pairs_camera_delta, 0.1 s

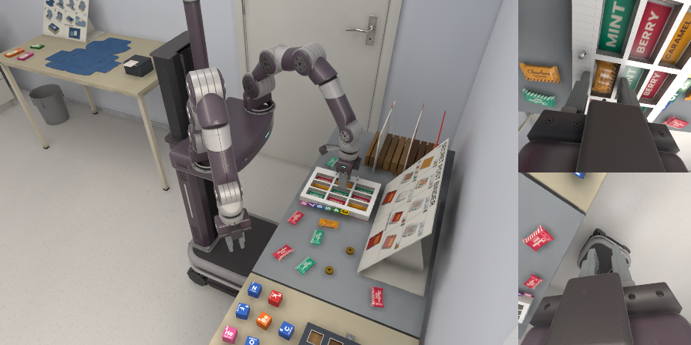R -70 218 1165, 5 75 66, -95 24 -20, 24. L 314 31 1417, 5 75 66, -44 61 -66, 46. Base. Camera 1016, -5 -75 -66

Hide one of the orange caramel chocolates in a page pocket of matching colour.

R: position x=+0 y=+0 z=+0 | L: position x=+0 y=-1 z=+0 | base forward=+0 left=+0 turn_left=+0.0
